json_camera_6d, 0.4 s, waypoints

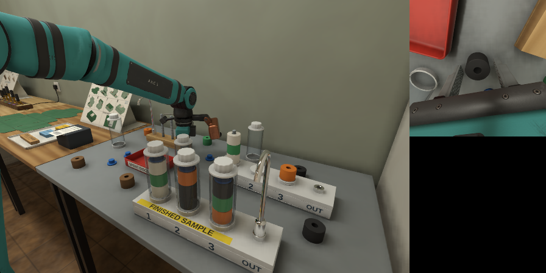R -79 66 817, 0 93 37, 4 -37 93, 58. Camera 396, -1 -93 -37
{"arm": {"position": [-0.079, 0.066, 0.817], "rotation": [-0.999, -0.012, 0.043, 0.044, -0.370, 0.928], "gripper": 0.058}}

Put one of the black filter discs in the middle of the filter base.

{"arm": {"position": [-0.079, 0.071, 0.819], "rotation": [-0.999, -0.006, 0.045, 0.044, -0.370, 0.928], "gripper": 0.033}}
